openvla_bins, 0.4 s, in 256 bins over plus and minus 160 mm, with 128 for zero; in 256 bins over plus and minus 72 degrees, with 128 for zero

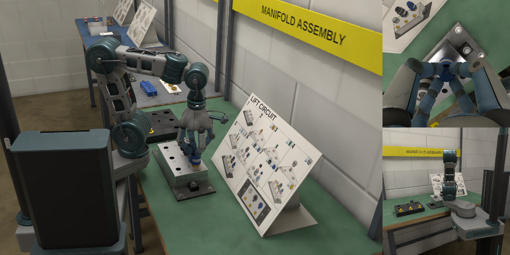R 15 71 1230, -1 87 49, -94 16 -30, 22, tips 0 -20 158, 21 0 158, 0 21 157, -20 0 157. Base. Camera 1701, 1 -87 -49

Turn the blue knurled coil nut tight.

128 127 128 128 128 128 53 128 123 128 132 128 128 128 131 128 124 128 128 128 128 128
